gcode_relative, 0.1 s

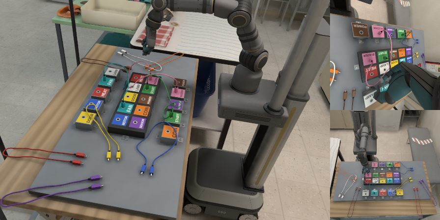R 555 87 200, 52 -37 -77, -27 79 -55, 23, tips 13 15 104, 13 64 105, 5 36 62. Base. Camera 345 1189 780, 6 -77 -63, -98 -15 9

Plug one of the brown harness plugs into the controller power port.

G91 G1 X4.3 Y-11.7 Z-23.1 A2.8 B3.2 C-3.2 S23.0
